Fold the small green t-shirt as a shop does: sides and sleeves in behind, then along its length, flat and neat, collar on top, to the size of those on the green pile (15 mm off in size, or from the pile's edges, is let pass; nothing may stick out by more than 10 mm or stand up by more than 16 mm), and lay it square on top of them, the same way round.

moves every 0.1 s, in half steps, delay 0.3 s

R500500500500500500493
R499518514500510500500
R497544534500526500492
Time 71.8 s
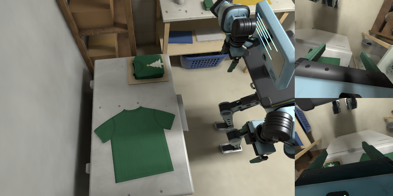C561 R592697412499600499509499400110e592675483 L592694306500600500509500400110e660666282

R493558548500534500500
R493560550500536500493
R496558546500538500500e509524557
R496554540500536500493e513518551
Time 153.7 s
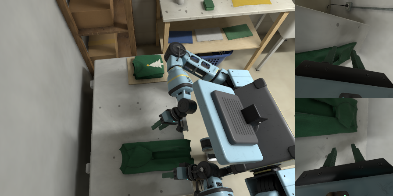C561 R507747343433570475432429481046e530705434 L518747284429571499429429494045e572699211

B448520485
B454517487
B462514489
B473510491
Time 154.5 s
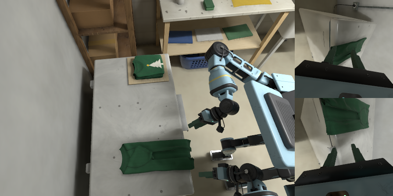C561 R552747345431570481431429486046e584705433 L558747285429570505429429500045e606699207

hold
hold
hold
hold
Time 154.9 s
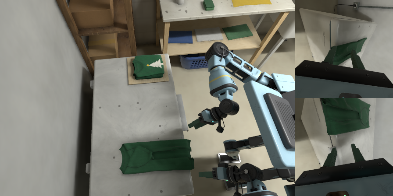C561 R551747345431570481431429486046e586705433 L557747285430571505429429500045e607699207

R502508496500500502503 L503506506500500502504
R509514491499500506504 L507514513499500506505
R511520487499500508500 L506520517499500508500
R509522485499500508500 L506522519499500508500
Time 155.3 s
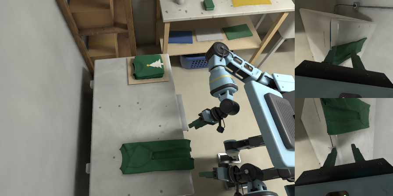C561 R552747345431570481431429487047e586705433 L558747285429571505429429500048e607699207

R509524485499500510500 L506524519499500510500
R509526485499500510500 L506526521501500512500
R506528480499500510503 L504528522501500512503
R504530480499500512500 L500530522499500510500
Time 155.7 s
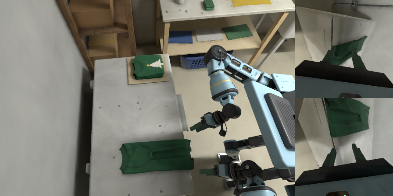C561 R554752342427566480436425487050e583707429 L559752289425566505434425501050e604701210

R502534478499500512500 L498532524499500512500
R500536478499500512500e479522462 L496534524499500512500e470520539
R500532480499500512500 L496532520499500510500
R500528482499500512503 L496530518499500510500
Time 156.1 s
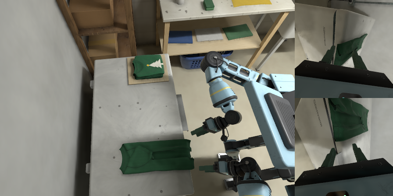C561 R555758337422559480442419488053e579712423 L560758294420559504441419501053e597705217

R497524486499500508500 L497526514499500510503
R495518489499500506500 L493518509499500508500
R485514493 L484514504
R476510496 L476510502
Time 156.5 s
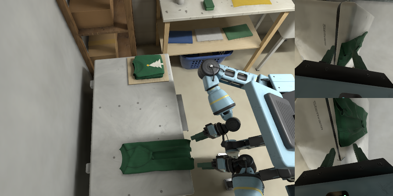C561 R555765333417552479449415488056e575717415 L559765298415552504448415502053e591711224

R482506498 L482504500
hold
hold
hold
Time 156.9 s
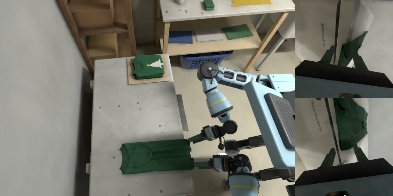C561 R551768332416550480451414489056e574720414 L555768299413550504450413502056e590714226

R496502500500500500507 L496504500500500500506
R490504499500500500508 L490506499500500500507
R482504498 L482504498
R476502498 L476502498e502492496
R474500498 L472500497
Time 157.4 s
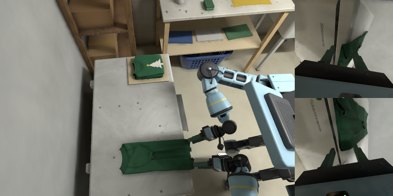C561 R551768331416550479451414489061e574720414 L554768299413550504450413502062e590714226

R474500498 L474500498
R476500498e502494502 L478500498
R484498499500500500491e502494500 L484498499500500500491
R494494499e500492500 L494496499
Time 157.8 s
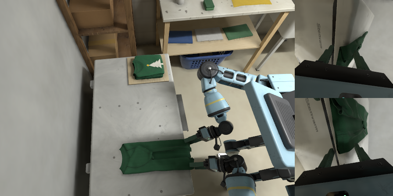C561 R546769331416550479451414488064e574721415 L549769299414550504450413502063e590713225

R500494500500500500485 L500496500500500500487
R504494500 L504492498
R506490501500500500489 L504488500500500502489
R508494501 L506494501500500500500
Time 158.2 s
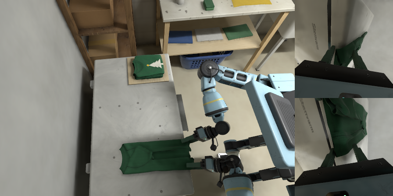C561 R543768331416550480451414489055e574719415 L546768299414550504450413502054e591713225

R506496501500500500490 L506496501500500500490
R504496500 L506496501
R504496500500500500490 L506496501500500500490
R506498501 L506498501
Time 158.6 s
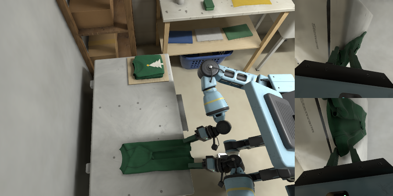C561 R544767331416550479451414488033e574718415 L547767299413550504450413502033e591712224

R506500501500500500496 L506500501500500500496
R504502500 L504502500
R504504500500500500495 L504504500500500500495
R504504500
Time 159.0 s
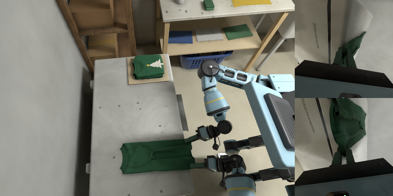C561 R545766331416550479451414488013e574718415 L548766299413550504450413502012e591712225

L502504500
R502504500
hold
hold
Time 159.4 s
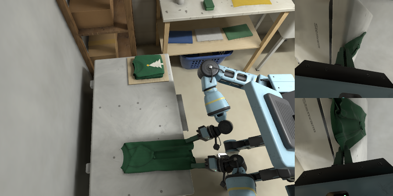C561 R546766331416550479451413489005e574719415 L549766299413550504450413502005e591712225

hold
R502496502501500494500 L502492500501500494500
R504488502501500490500 L504484500501500490500
R504480502503500488500 L504480498501500488500
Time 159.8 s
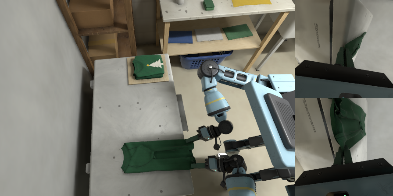C561 R546766331416550479452413489005e574719415 L549767299413550504450413502005e591713225

R504476500501500486500 L506478499501500486500
R506476501501500484500 L506478501501500484500
R506476501501500484500 L504476500501500484500e513468493
R504474500502500482500 L504474498501500484500e513470493
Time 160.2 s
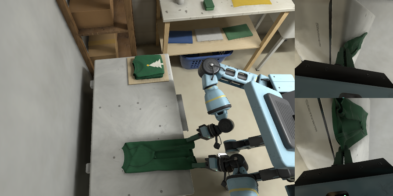C561 R547763331420557480444418488005e575715417 L550763299418557504443418501005e593709223

R504472502502500482500 L504472498500500482500
R502472502502500482500 L502472498500500482500
R500472500502500480500 L500472500502500480500
R500468500502500480500 L498468500502500480500
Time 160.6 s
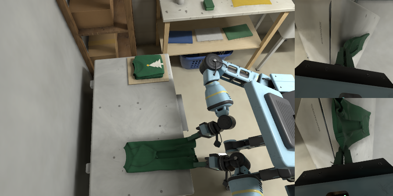C561 R548758332427566481435425487005e577711418 L551758299425566505434425500005e595704221

R500468500502500480500 L498468498502500480500
R500468500502500480500 L500468500502500480500
R500468500502500478500 L500470500502498480500
R500468500502500478500e506476499 L500468500502498480500
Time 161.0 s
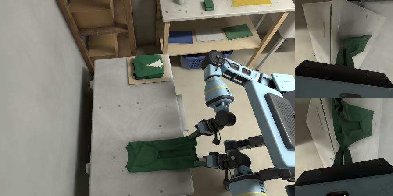C561 R548751332438576482425435486005e578706419 L551751298436576506423436500005e597699220

R500468500502500480500 L500468500502500480500
R502468498502500480500 L500470500502500480500
R500470500502500480500 L498470500502500480500
R500470500502500482500 L498472500502500482500e501486508
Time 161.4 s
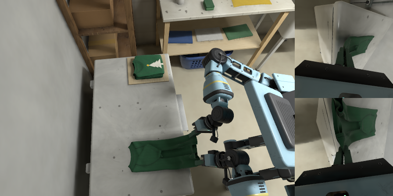C561 R548744332451585483416448485005e579701419 L551744299448585507415448498004e598696220

R500472500502500482500 L500472500502500482500
R500474500501500484500 L500474498501500484500
R500476500501500484500 L498476498499500484500
R498476500501500484500 L498476500499500484500
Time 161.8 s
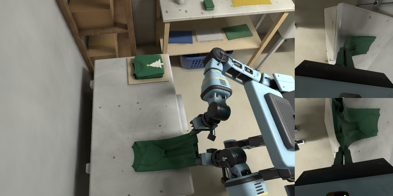C561 R548736332465592484408463484005e579698416 L551736299463592509407463498004e599693222

R498478502501500486500 L500478500501500486500
R500480500501500488500 L500482500501500488500
R502482498501500490500 L500484500501500490500
R500490500 L500490500
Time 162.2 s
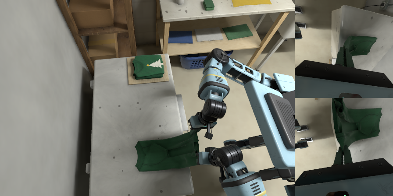C561 R548732332475596485405473484005e579697414 L551732298473596509404473498004e598692224

R500498500500500498500 L500496500500500498500
hold
R500500500
hold
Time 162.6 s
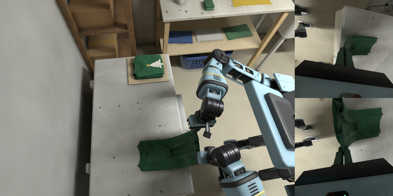C561 R548729332481597485404478484005e579696412 L551729299478597510402479497004e597691226

hold
hold
L498502500
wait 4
B504500500
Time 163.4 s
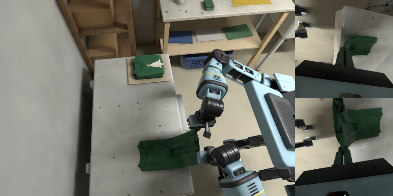C561 R548729332481597485404479484005e579696412 L551729299479597510402479498004e597692226

B515499500
B529499500
B542499500
B552499501
L496502498 B556498501
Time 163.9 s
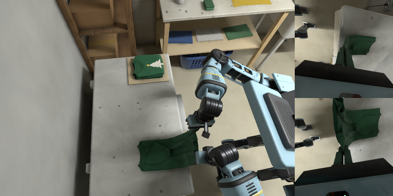C561 R545728331480597485404478484005e576696412 L548728298478597510402478498004e595692226

B555498500
B550499500
B540499500
B527499500
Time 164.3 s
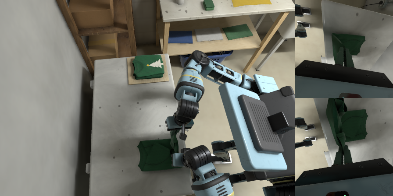C561 R521729330481597486404479484005e555696410 L524729296479597510402479497004e573692224

B512500500
hold
hold
hold
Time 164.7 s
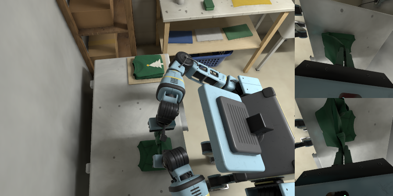C561 R504729329481597485404479484005e536696409 L507729295479597510402479497004e555692223

hold
hold
hold
hold
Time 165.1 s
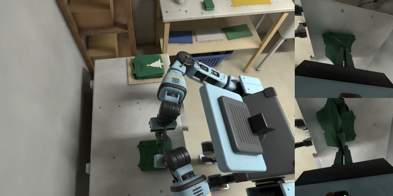C561 R506729329481597485404478484005e536696409 L509729295478597510402479497004e555692223

R494506499501500494500 L494506499501500494500
R486510499501500488500 L486512499501500488500
R482514498503500484500 L482514498502500484500
R484516500502500484500 L482514500502500484500
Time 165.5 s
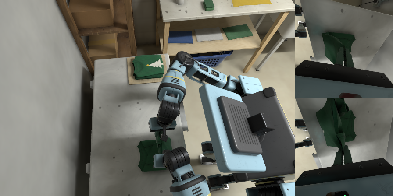C561 R505729329482597486403480484005e536696408 L508729295480597510402480497004e554692223

R484518500502500484500 L482518498502500484500
R482520500502500482500 L482520500502500482500
R480522498502500480500 L480522498502498480500
R482524498502500478500 L482524498502500478500
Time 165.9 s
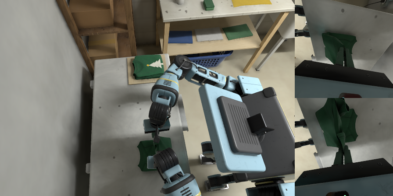C561 R501732328493599487402491483005e534698406 L504732295491599511400491497004e552694226

R482524498502500478500 L482526498502500478500
R484526498502500478500 L482526500502500478500
R486528501502500478500 L484528500500500478500
R486528501502500476500 L486528501500500478500
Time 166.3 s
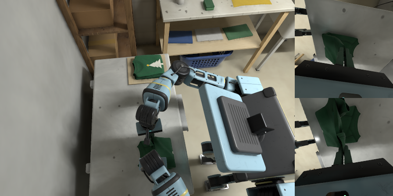C561 R497737328509599488402507483005e531702400 L500737295507599513400507497004e548699231

R486528499502500476500 L486530499502500476500
R488528499504500476500 L486530499502500476500
R490530499504500478500 L490530499502500478500
R492530499502500478500 L492530501502500478500
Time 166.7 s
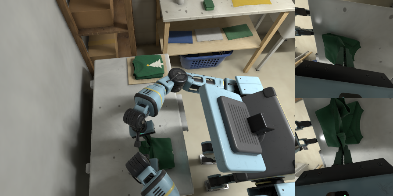C561 R494743328527596490404525484005e529707392 L497743295524596514403524497004e544704239

R494528501502500478500e499508452 L492528501500500478500
R496526502502500480500 L494526499500500478500
R498516500501500486500 L498520500502500484500e496512546
R500512500501498492500e500506474 L500514500501500492500e498498526
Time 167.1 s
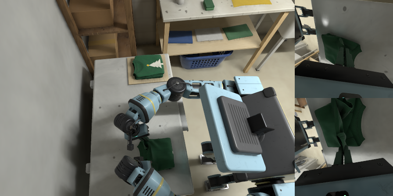C561 R492750328543590492410541484005e528712382 L495750295540590516409541498004e540711249

R500506500501498494500e506496478 L498506500498500496500e502494522
R500504500501500494500e504494480 L502508500499500494500e501496528
R500510502503500494500e504498480 L506516501499500490500e503498530
R498508500501500494500e504496478 L502512500501500492500e505500535
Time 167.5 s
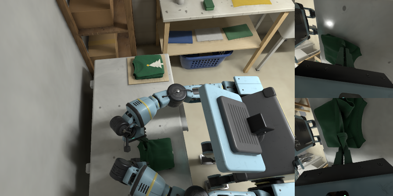C561 R491754328551585493415550484005e528714374 L494754295549586517413550498004e539714259

R498504500e504496478 L496502498e503498530
R498508500e505500488 L494504499e504502522
R500518500 L496512500e501506510
R502520502e499510508 L500520500e498508496
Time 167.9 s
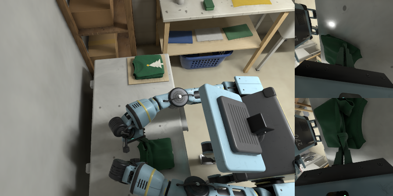C561 R491755328555583493417554484005e529713369 L494756295553583517416554499004e539713265

R500514502e502502502 L500516500e501506490
R500508500500502500500
hold
L500502502500500500500
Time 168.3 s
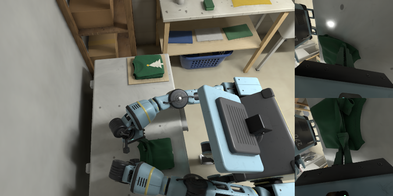C561 R491758328555583493417554484005e529714369 L493758295553583517416554499004e539714268

hold
hold
hold
hold
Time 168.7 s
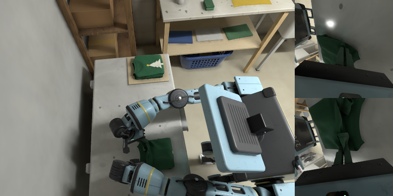C561 R491760328555583493417554485005e529714369 L494759295553583517416554498004e539715268

hold
L502500500
hold
L502498500
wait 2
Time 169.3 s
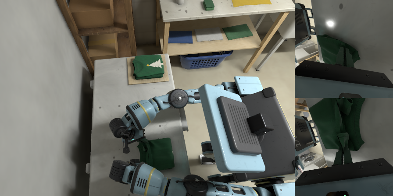C561 R491759328555583493417554485005e529714369 L494759295553583517416554499004e539714267

hold
R496486500 L496488498500500502500
R492470499500500504500 L492472497500500504500
R494458497499498510500 L494456499499500508500
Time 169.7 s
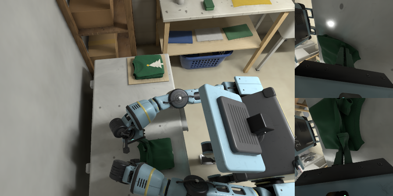C561 R491759328555583493417554485005e529714369 L494759295553583517416554499004e539714266

R502448500499498512500 L502448500499500512500
R512442501498500516500 L512442499498500516500
R520442500498502518500 L520442500498500518500e523422432
R532440503498500520500 L530440503498500520500e527436422
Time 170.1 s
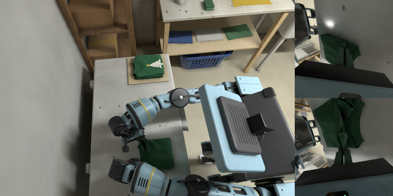C561 R490752328551586493415550484005e529711369 L493752295549586517413550498004e540711267

R542440504496500522500 L540438504500500524500e532442415
R552442503496500524500 L554440505500500526500e537452411
R564448504498500526500 L566446506498500526500e536470415
R572460507498500526500e537454576 L572458505498500526500e535478423
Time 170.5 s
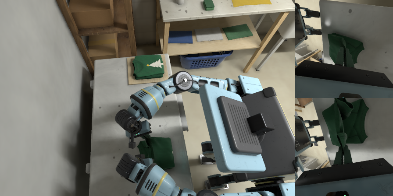C561 R496739328538592492408536484005e532696382 L498739295536592515407537497004e545694252

R576472507498500524500e525484575 L576472505498500524500e533490431
R578482507498500524500e516506568 L578482507498502524500e522506440
R578492507498500524500e507518557 L580492506498502522500e515518449
R576500507498500522500e502526544 L576500505498500520500e512516459
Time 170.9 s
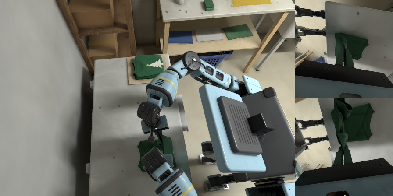C561 R512728330516598489402514483005e541682403 L515728297513598513401514496004e555685230

R570508507498500518500e497526532 L572508505498500518500e509514471
R562514506500500516500e494526522 L564514504498500516500
R554516505501500514500e499514514 L556518503499500514500
R544516502499500512500e501504510 L546516502499502510500e503508490
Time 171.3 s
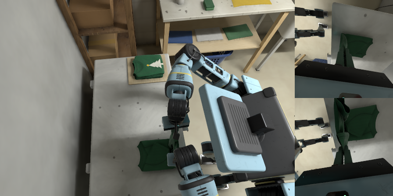C561 R527728331500599488401498483005e542685412 L530727298498599512400498497004e557688221

R532512503499500510500e499504506 L532514501499502508500e494516495
R518510502499500506500e498506502 L518510500499500506500e496510498
R506506501 L506504501
R502500500
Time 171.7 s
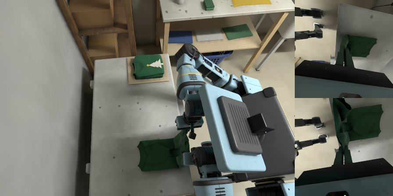C561 R538731332490599487402488484005e542689416 L541731299488599511401488497004e559689217

hold
hold
hold
L500500500500500502500
hold
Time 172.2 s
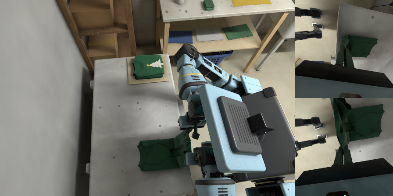C561 R540732332488598487402486484005e541689416 L542732299486598511401486497004e559690217

hold
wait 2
R492504497500500498500 L492504499500500496500
R482508498501500492500 L482508498501500492500
R472510499501500488500 L470512497501500488500
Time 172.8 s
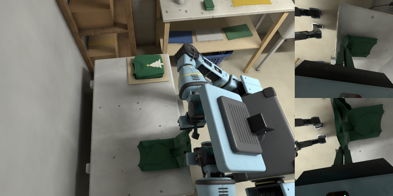C561 R540732332488598487402486484005e541689416 L542732299485598511401486497004e559690217

R464512499502500484500 L462512498502500484500
R458512496502500480500 L458512498502500480500
R452514495502500478500 L452512495502500480500
R450514495502500478500 L450514497502500480500
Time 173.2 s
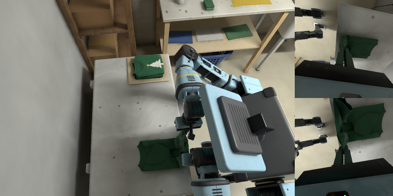C561 R535733332495599487402493484005e539693415 L538733298493599512400493497004e556694218

R450516497502500480500 L450516497500500478500
R450518497502500480500 L450518497502500478500
R450520497502500478500 L450520497502500478500e479518530
R452520495502500478500 L452522495502500478500
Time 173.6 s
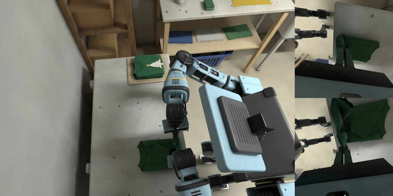C561 R526736331510599489402508484005e536698411 L529736298507599513400508497004e553699221

R456522496502500478500 L454522496502500480500
R460524496502500480500e486518460 L458524498502500480500
R464524497502500484500e489514465 L464524499502500482500
R478514500501500492500 L480514498
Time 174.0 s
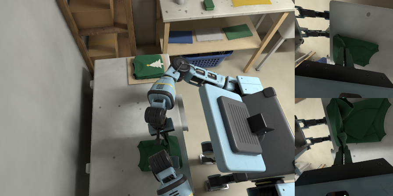C561 R515740330527596490405525484005e532703404 L518740297525596514403525498004e548703227

L494504499
hold
hold
R500500500500500498500 L500500500500498498500
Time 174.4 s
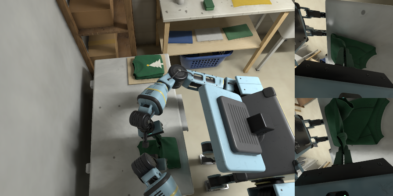C561 R508745329538592491408537484005e530707398 L510745296536592516407537498004e544708234

hold
R494506499500500496500 L494506499500500496500
R482514498501500490500 L482514500499502492500
R472522497501500486500 L472522499499500486500
